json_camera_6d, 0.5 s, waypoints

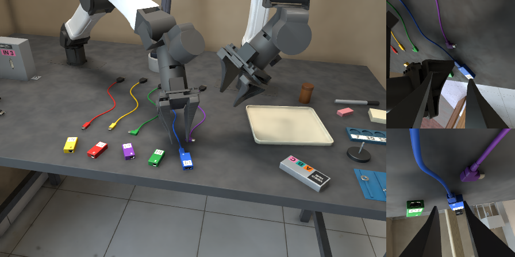R -31 22 708, 15 98 -14, 98 -12 16, 32. L 84 -73 698, -63 68 37, 58 73 -36, 44. Camera 445, 4 -83 -56
{"right": {"position": [-0.031, 0.022, 0.708], "rotation": [-0.140, 0.160, 0.977, 0.980, -0.122, 0.160], "gripper": 0.032}, "left": {"position": [0.084, -0.073, 0.698], "rotation": [0.518, 0.018, 0.855, 0.577, 0.731, -0.365], "gripper": 0.044}}

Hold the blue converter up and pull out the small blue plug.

{"right": {"position": [-0.030, 0.043, 0.704], "rotation": [-0.135, 0.169, 0.976, 0.983, -0.105, 0.154], "gripper": 0.032}, "left": {"position": [0.084, -0.073, 0.698], "rotation": [0.517, 0.018, 0.856, 0.578, 0.730, -0.365], "gripper": 0.044}}
